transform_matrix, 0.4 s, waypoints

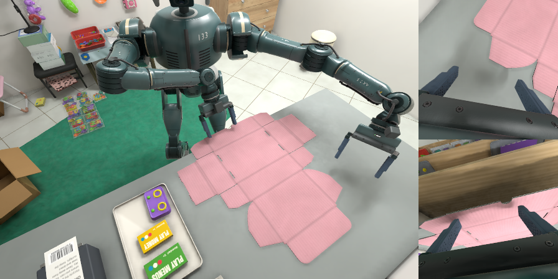R 373 106 30, 46 26 -85, -43 90 4, 110. L 610 517 67, 45 -38 -81, -73 -67 -9, 110. Base. Camera 907 11 661, -61 5 -79, 10 99 -2
right matrix: -0.775 -0.431 0.462 0.373 -0.346 0.901 0.261 0.106 -0.529 0.042 -0.848 0.030; gripper: 0.110
left matrix: 0.511 -0.734 0.448 0.610 -0.636 -0.673 -0.377 0.517 0.578 -0.092 -0.811 0.067; gripper: 0.110
base: 0.000 0.000 0.000

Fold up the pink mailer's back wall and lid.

right matrix: -0.774 -0.432 0.463 0.374 -0.346 0.901 0.262 0.106 -0.530 0.043 -0.847 0.012
left matrix: 0.509 -0.735 0.448 0.610 -0.638 -0.672 -0.376 0.517 0.577 -0.094 -0.811 0.048
